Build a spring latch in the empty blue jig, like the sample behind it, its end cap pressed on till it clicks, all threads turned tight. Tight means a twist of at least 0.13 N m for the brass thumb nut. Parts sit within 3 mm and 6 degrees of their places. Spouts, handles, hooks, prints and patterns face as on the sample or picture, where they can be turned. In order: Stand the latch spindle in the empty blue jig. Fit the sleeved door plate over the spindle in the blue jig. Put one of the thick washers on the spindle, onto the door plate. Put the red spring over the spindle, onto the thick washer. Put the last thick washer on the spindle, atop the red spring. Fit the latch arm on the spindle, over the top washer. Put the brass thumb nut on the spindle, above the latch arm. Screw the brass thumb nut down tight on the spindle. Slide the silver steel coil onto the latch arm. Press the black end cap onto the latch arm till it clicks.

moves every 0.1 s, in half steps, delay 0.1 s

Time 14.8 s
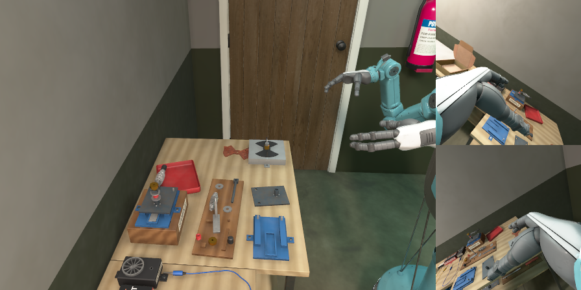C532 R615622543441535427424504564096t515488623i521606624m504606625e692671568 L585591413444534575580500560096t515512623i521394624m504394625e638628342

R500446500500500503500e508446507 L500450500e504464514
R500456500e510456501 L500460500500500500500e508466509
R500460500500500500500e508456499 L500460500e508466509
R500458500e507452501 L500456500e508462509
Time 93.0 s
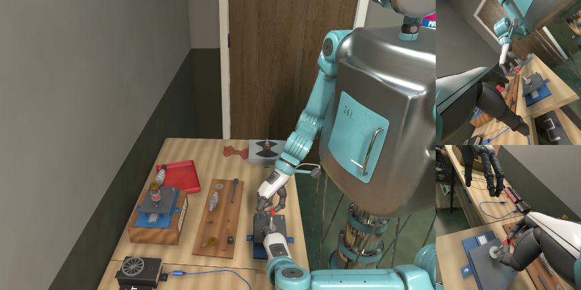C532 R534675431505599488409499459005t518532607i518559609m507545567e580644514 L528670388495590544512544411096t515512623i524395624m506394625e599627342

R501512498503500508500
R501516498
R500522500
R500524500
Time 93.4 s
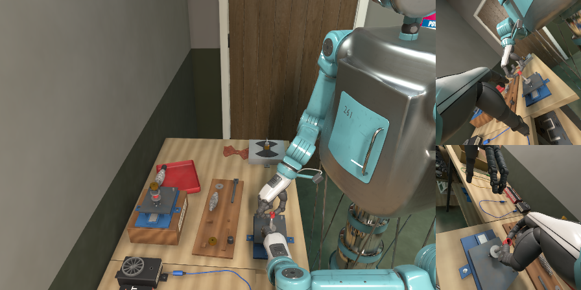C532 R534679430501599489409497459005t518532607i518559609m507545567e581644514 L528670388495590544512544411096t515512623i524395624m506394625e599627342

R500528500e498498506
R500530500
R499532502
R502532501
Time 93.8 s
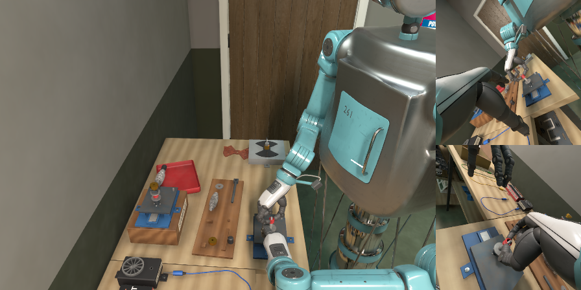C532 R534685430501599490409497459005t518532607i518559609m507545567e582644515 L528670388495590544512544411096t515512623i524395624m506394625e599627342

R500526500
R500518500
R500510500
hold
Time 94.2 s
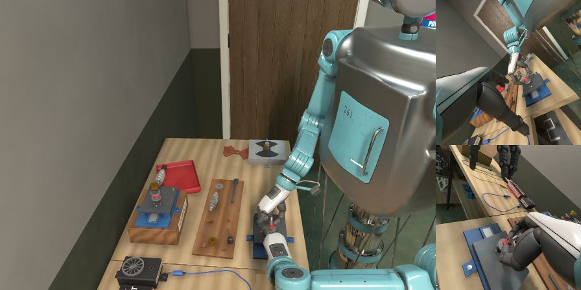C532 R534689430501599489409497459005t518532607i518559608m507545567e582644515 L528670388495590544512544411096t515512623i524395624m506394625e599627342

hold
Ri501496498
Rt500501500i500499500
Rt500499500i500501500
Rt500498500
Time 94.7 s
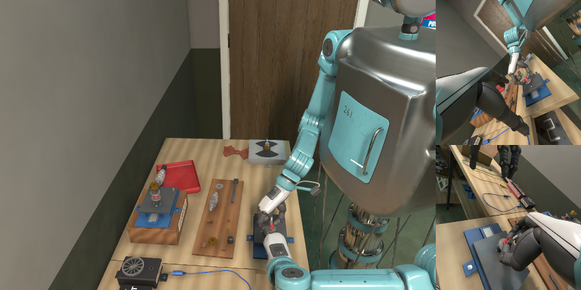C532 R534689430501599489409497459005t518532607i518560609m507545567e582644515 L529670388495590544512544411096t515512623i524395624m506394625e599627342

Rt500497501i500502500
Rt500497501i500503500
Rt499494500i499508500m500500501
Rt498490500i498512499m500499504
Rt497490500i498512499m500499505
